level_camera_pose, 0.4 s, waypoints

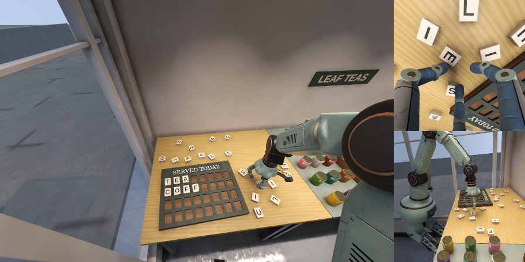R 302 609 324, 0 100 1, -94 0 -33, 42, tips 0 -29 146, 25 14 146, -25 15 146. Base. Camera 671, 0 66 75, 100 0 0
R575652331500600501406500467042t500500500i500500500m500500500 B500500500

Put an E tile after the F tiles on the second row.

R582656332500600501402501479042
